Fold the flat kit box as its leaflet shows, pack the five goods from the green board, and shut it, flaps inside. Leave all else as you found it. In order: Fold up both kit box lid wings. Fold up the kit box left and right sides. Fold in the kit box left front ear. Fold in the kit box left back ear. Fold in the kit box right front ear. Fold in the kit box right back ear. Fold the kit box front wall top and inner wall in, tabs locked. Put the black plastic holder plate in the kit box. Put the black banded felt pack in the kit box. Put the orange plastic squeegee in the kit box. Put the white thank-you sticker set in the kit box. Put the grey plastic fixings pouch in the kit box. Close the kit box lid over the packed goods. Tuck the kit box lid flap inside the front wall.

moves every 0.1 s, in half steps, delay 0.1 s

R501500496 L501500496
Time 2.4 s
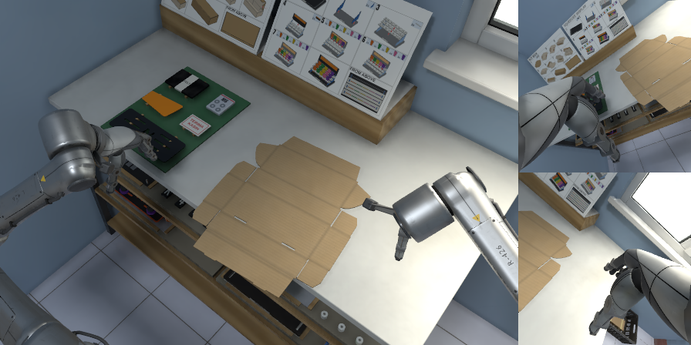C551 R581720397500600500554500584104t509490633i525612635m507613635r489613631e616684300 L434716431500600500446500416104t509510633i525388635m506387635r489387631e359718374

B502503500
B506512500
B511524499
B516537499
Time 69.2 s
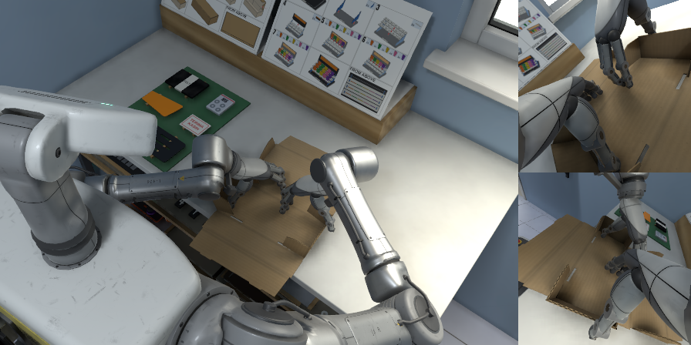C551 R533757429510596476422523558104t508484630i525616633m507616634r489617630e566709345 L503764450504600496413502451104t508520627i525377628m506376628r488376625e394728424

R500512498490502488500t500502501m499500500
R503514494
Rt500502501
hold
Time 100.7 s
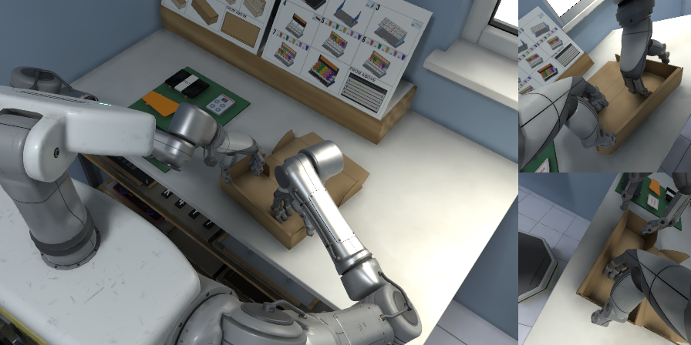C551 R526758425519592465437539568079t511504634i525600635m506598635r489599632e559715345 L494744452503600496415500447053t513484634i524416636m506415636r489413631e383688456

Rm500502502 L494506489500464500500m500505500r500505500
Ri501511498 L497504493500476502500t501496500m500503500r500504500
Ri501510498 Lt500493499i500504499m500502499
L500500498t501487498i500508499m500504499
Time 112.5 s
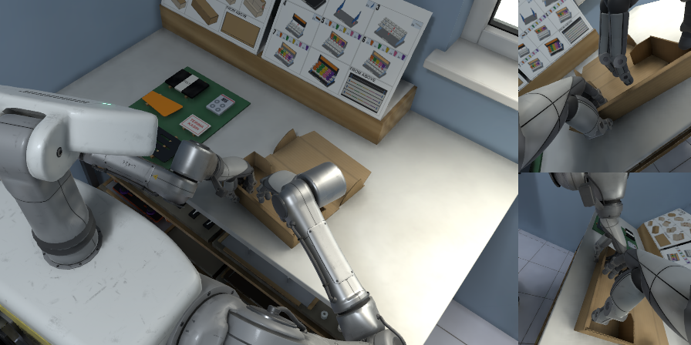C551 R515744426499600501441498581077t511506634i525599635m507599635r489599632e557724328 L492759447504600496428500430020t516465633i525429635m507428635r489428631e384702448

Lt499504501
hold
hold
R522482490505498497500t500498500i500501500m500501500r500501500 L502458502t500502500i500498500m500499500r500498500
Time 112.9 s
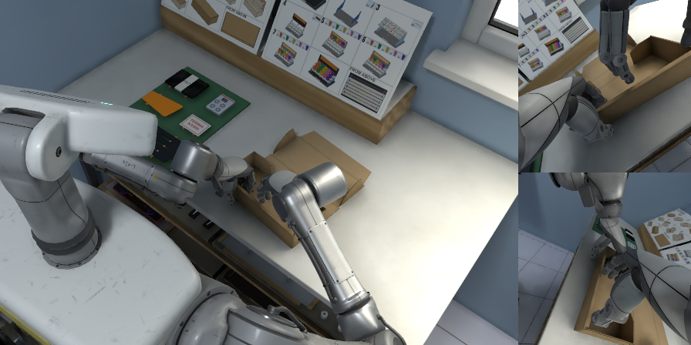C551 R515745426499600501441498581079t511503633i525599635m507599635r489599632e557724328 L492759447504600496428500430027t515471634i525428636m507427635r489427631e384702448

R546468482509494493500t500499500 L503420507500502500500i500499500r500499500e505452531
R568470471512490490500t499496500i500504500m500504500r500504500 L484414511500500500500t499504500i500496500m500496500r500496500
R579484465515488486500t500499500i500501500m500501500r500501500e542478446 L459440515500496500500t500501500i500499500m500499500r500499500
R586492462515486486500t499497500i500503500m500503500r500503500e541478436 L427468522500490500500t499504500i500496500m500497500r500496500
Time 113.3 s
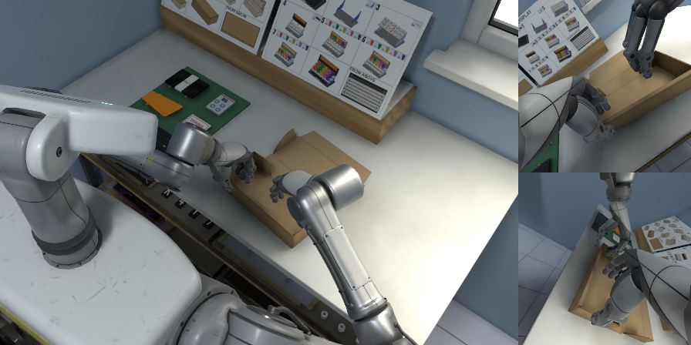C551 R528740421505599509436496577085t510500633i525602635m507602635r489602632e564720320 L488744450504600496429500430033t515474634i525424636m507424635r489424631e380692453

R586494462515484486500t500499500i500501500m500501500r500501500 L408488527500488500500t500501500i500499500m500499500r500499500
R586494462515484484500t499496500i500504500m500504500r500504500 L398496529500486498500t499504500i500496500m500496500r500496500
R586494462515484484500t500499500i500501500m500501500r500501500 L398498529500486498500t500501500i499500500m500499500r500499500e403458475
R586494462515486486500t499497500i500503500m500504500r500504500 L398498529502486500500t499504500i499497500m500496500r500497500
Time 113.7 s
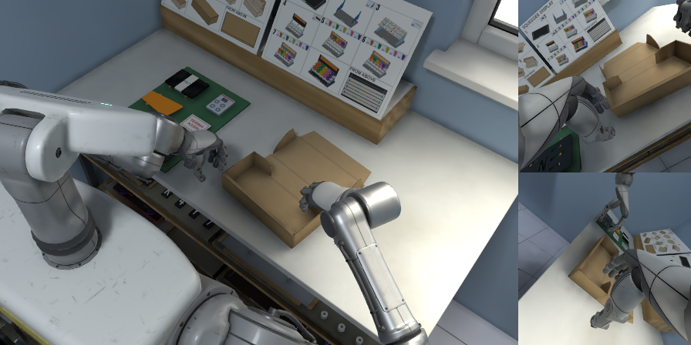C551 R546738414514597521427495569091t510497633i525605635m507604635r488605632e573714306 L469743456506600497436501423039t514477634i525421636m507421635r489421631e361685449

R581494465515486486500t499494500i500505500m500506500r500506500 L400498529502488500500t500501500i500499500m500499500r500499500
R553496477t499491499i500509499m500509499r500509499 L400498527500488500500t499504500i500496500m500496500r500496500
R520498489t499491497i500510497m500510498r500510497 L398496529500486500500t500501500i500499500m499500500r500499500
R500500498500500500500t499491495i500510495m500511495r500511495 L398496529500486498500t499504500i500496500m499497500r500497500e428432461
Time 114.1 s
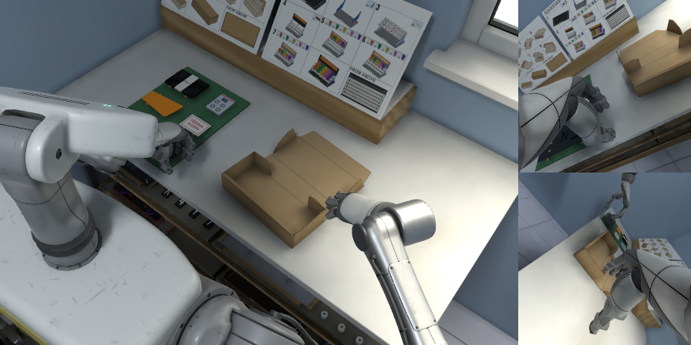C551 R557737410518594529423495563104t509489632i525615634m507614634r488614631e577709297 L448742462506600498443502418045t514480634i525419636m507418635r489418631e343674441

Rt499489494i500509494m500511494r500509494 L398498529500486498500t500501500i500499500m500499500r500499500e436428460
Rt499488495i500513492m500511493r500508494 L398498529500486500500t499504500i500496500m500496500r500496500e442428460
Rt499491496i500510492m500508494r500508494 L398496529502486500500t500501500i500499500m500499500r500499500e448426459
Rt499495498i500506495 L398496529502486498500t499504500i500497500m500496500r500496500e460424463
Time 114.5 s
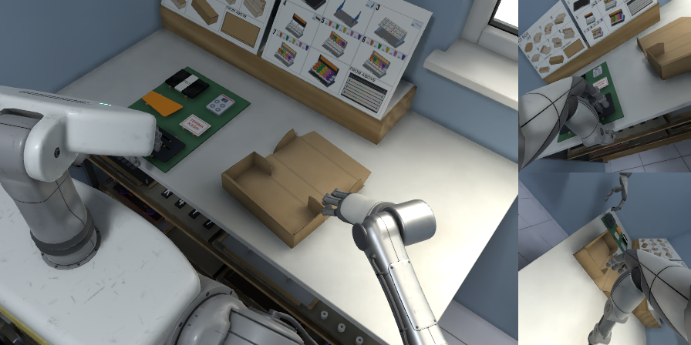C551 R557738410518594529423495563104t507475626i525626627m507627626r488626623e577709297 L427742469507600499452503413051t513483634i525416636m506416636r489415631e330658432

L406496526502488498500t499506500i500494500m500494500r500494500
L438498516500492500500t499509500i500491500m500491500r500491500
L477500504t498510500i500490500m500490500r500490500
Lt498511500i500489500m500489500r500490500
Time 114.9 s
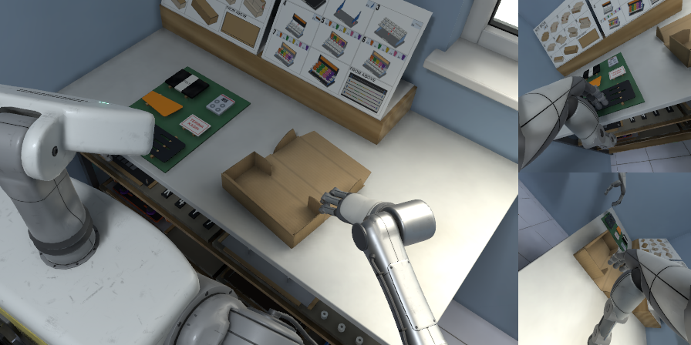C551 R557738410518594529423495564104t507474626i525629624m507629625r488629621e577708297 L414741473508600500457503410069t512492634i525406636m506406636r489406631e325648428

Lt498511500i500489500m500489500r500489500
R500498498 Lt498510499i500489499m500489499r500489500
Lt499509499i500491499m500490499r500491500
L499496496i500494500m500494500r500494500
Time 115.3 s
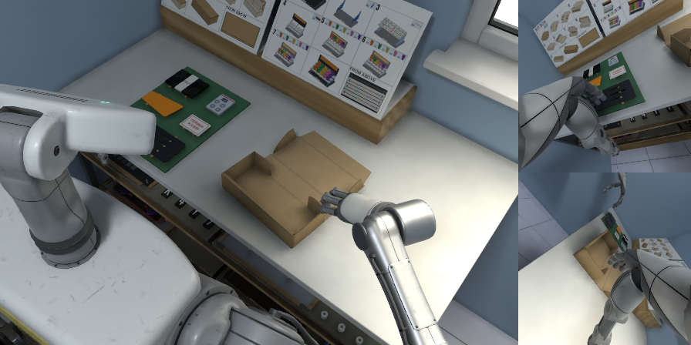C551 R557738410518594529423495563104t507474626i525629624m507629625r488629621e577708297 L414742473508600500457503410097t509505634i525392635m506392635r489392631e325648428

hold
R500498498
hold
hold
B501504497
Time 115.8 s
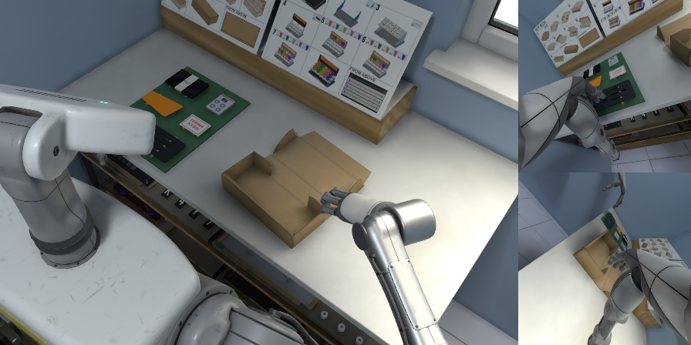C551 R557737410518594529423495564104t507474626i525629624m507629625r488629621e577708297 L414741473508600500457503410103t509508633i525389635m506389635r489389631e325648428

B503515486
R498498498 B507531472
B510545459
B512553451
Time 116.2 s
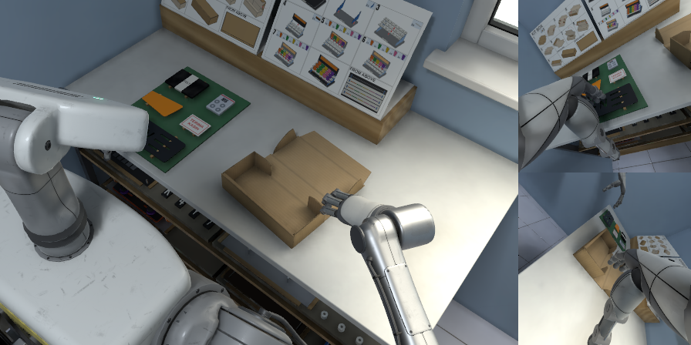C551 R556737409520594528428495569104t507474626i525629624m507629625r488629621e567708296 L418741481507600500451504413103t509508633i525389635m506389635r489389631e325648443

B513556448
B513553451
B510543460
B507529472
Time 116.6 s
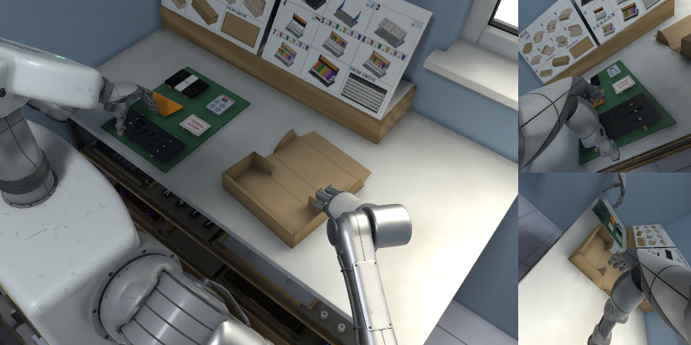C551 R551737410524594524438496578104t507474626i525629624m507629625r488629621e548708295 L424742501508600498439503421103t509508633i525389635m506389635r489389631e329648474

hold
hold
hold
hold
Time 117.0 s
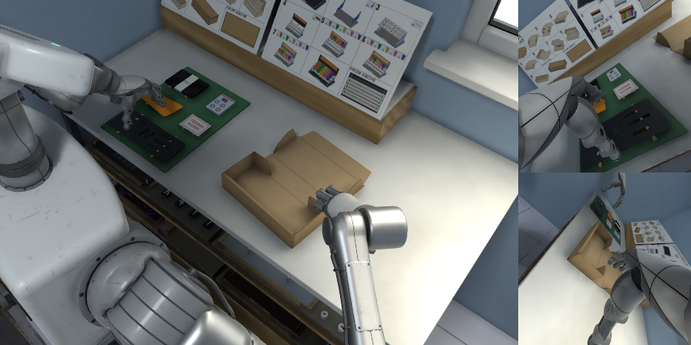C551 R552737408524594524439495579104t507474626i525629624m507629625r488629621e545708294 L427741502507600498438503422103t509508633i525389635m506389635r489389631e330648479

hold
hold
hold
hold
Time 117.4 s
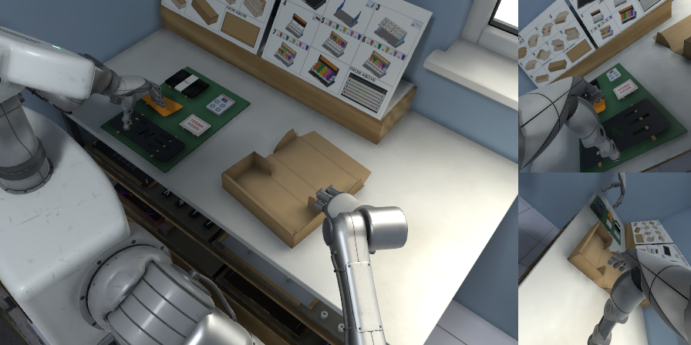C551 R551737409524594524439496579104t507474626i525629624m507629625r488629621e545708295 L426742503507600498438503422103t509508633i525389635m506389635r489389631e330648479

hold
hold
hold
L498532498
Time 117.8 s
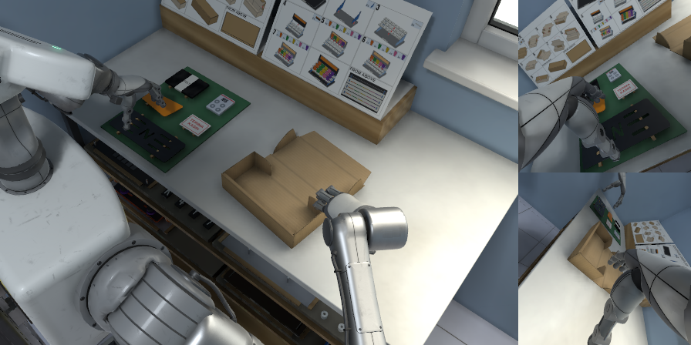C551 R551737409524594524439495579104t507474626i525629624m507629625r488629621e545708294 L426741502507600498438503422103t509508633i525389635m506389635r489389631e330648479

L498564498
L498578498
L498570498
L500556498
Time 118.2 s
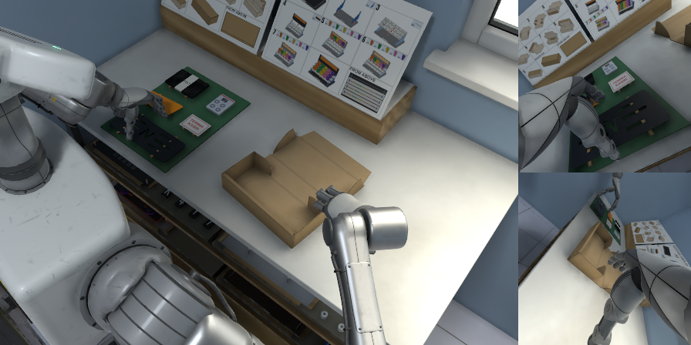C551 R551737409524594524439495579104t507474626i525629624m507629625r488629621e545708294 L426755503507600498438503422103t509508633i525389635m506389635r489389631e330661478

L501542496
L501520496
hold
L498498498
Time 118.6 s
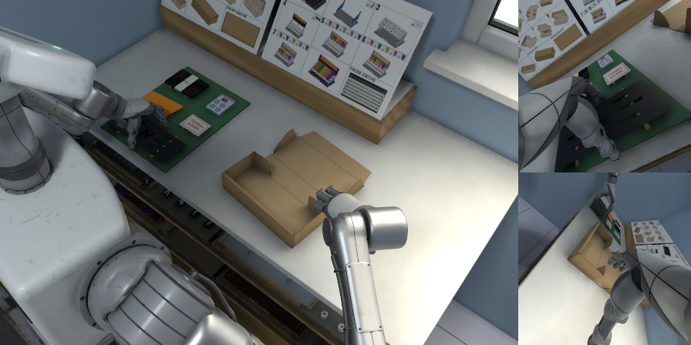C551 R551737409524594524439495579104t507474626i525629624m507629625r488629621e545708294 L426761502507600498438503422103t509508633i525389635m506389635r489389631e331667477

Lt500497500i500501500m500502500r500502500
Lt501494500i500505500m500505500r500505500
Lt501491500i500508500m500508500r500508500
Lt502490501i500509500m500510500r500510500
Lt502489501i500509500m500511500r500510500
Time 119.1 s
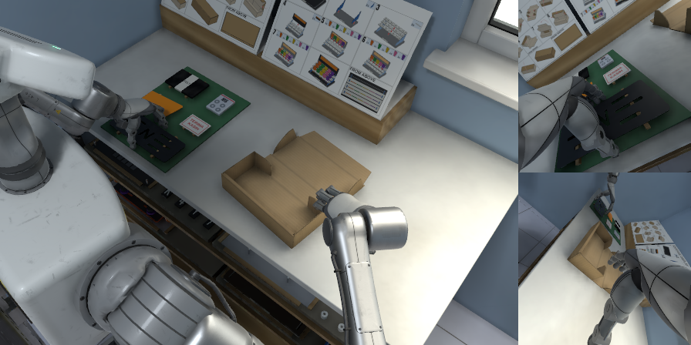C551 R551737409524594524439495579104t507474626i525629624m507629625r488629621e545708294 L426761502507600498438503422090t510502633i525397636m506396635r489396631e330667477

Lt502487501i500510500m500511500r500510500
Lt500498500i500504500m501500500r500501500
Lt500493501i500500501m500499500
Lt501488501i500502500m500501500r500501500
Lt501485501i500504500m500503500
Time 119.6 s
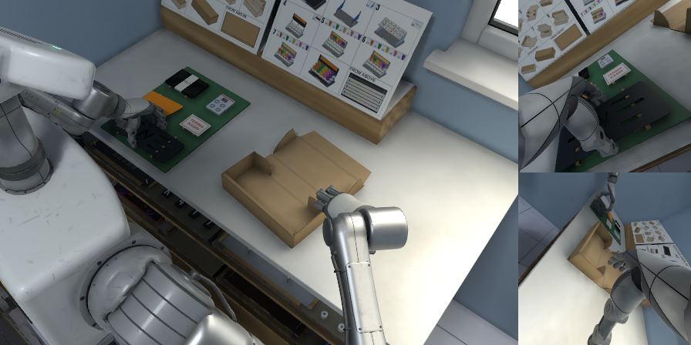C551 R551737409524594524439495579104t507474626i525629624m507629625r488629621e545708295 L426761502507600498438503422083t510500634i525402636m507401635r489401631e330667477

L500498498t501486501
L500488500t501485501i499505501m500504500
L500474500t501486501
L500460498t500487501i499507501
L501456496t500487501i500507500
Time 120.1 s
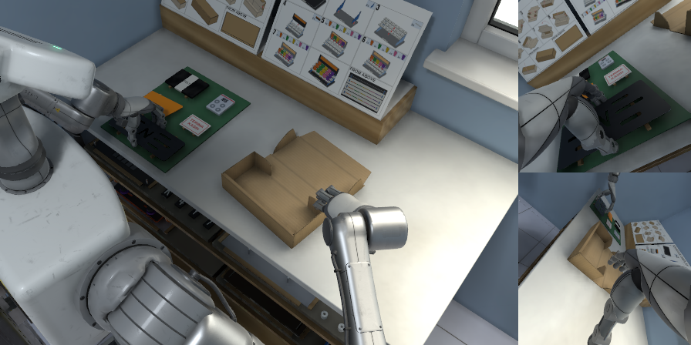C551 R551737409524594524439495579104t507474626i525629624m507629625r488629621e545708295 L426758503507600498438503422082t510499634i524401636m507401636r489401631e330663478

L500468498t500487501
Lt500487501i500506500
Lt500486500
Lt500487500
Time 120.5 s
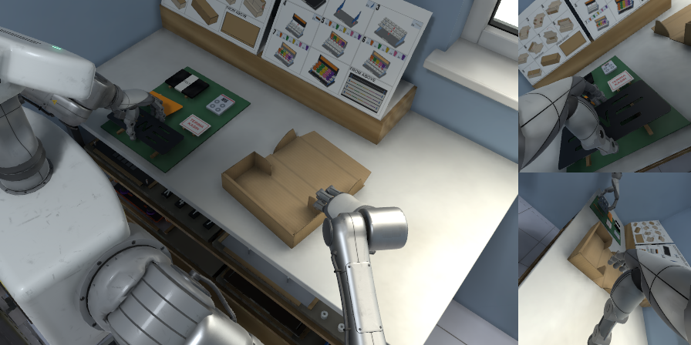C551 R551737409524594524439495579104t507474626i525629624m507629625r488629621e545708294 L426753502507600498438503422082t510499634i525402636m507401636r489401631e330660478

L498498498t500487500
Lt500487501
L512480490500502502500t500487501e510488510
L537452476497502504500t500487501e521480520
L561436462495504505500t500487500e536488528
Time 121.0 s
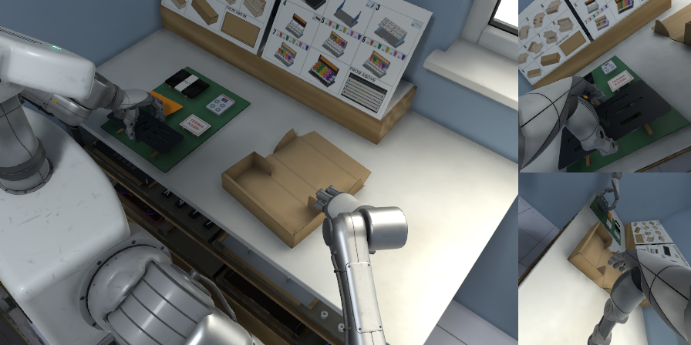C551 R551737409524594524439495579104t507474626i525629624m507629625r488629621e545708294 L428751502507600498437503422082t510499634i525402636m507401636r489401631e332658480

L576442450491504507500t500487500e549510533
L584456446490504508500t500487500e564530540
L587472442490506510500t500487501
L589484442490506508500t500487501
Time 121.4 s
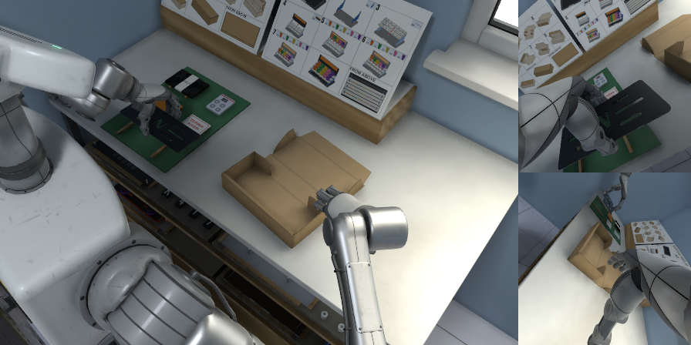C551 R551737409524594524439495579104t507474626i525629624m507629625r488629621e545708295 L443741492502600492435495424082t510499633i525402636m507401636r489401631e344663487

L591492443490506508500t500487501
L591496441490504508500t500487501
L591496441490504508500t500487501
L591496441490504508500t500487501e618544520
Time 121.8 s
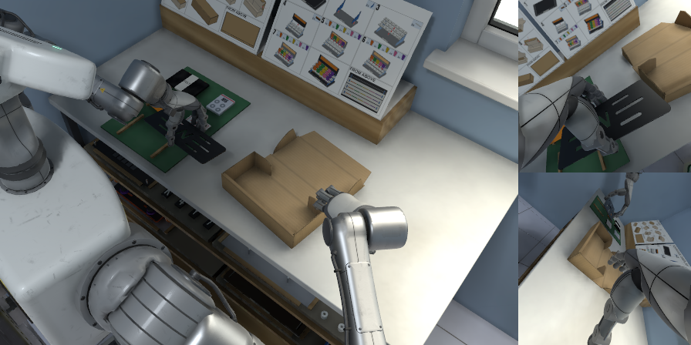C551 R551737409524594524439496579104t507474626i525629624m507629625r488629621e545708294 L462740479495599485433485427082t510499634i525402636m507401636r489401631e364676493

L591496443490506508500t500487500e621534515
L591496443490506508500t500487500e622530509
L589498442490506508500t500487500e620528500
L589498442490504508500t500487501e621522494
